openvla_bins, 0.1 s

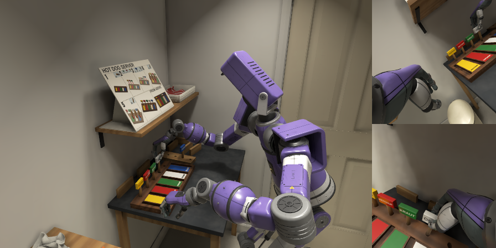R -164 199 1400, -7 100 2, -97 -7 23, 9, tips 14 35 125, 20 59 126, 4 59 126, -13 57 122. L -50 353 935, -22 87 43, 89 36 -29, 25, tips 15 -27 124, 21 -67 125, 4 -67 126, -13 -67 122. Base. Camera 792, -2 -94 -34

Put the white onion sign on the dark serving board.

128 129 128 128 128 128 0 128 128 128 128 128 128 128 128 128 128 128 128 128 128 128 128 128 128 67 128 128 128 128 128 128 128 128 128 128 128 128 128 128 128
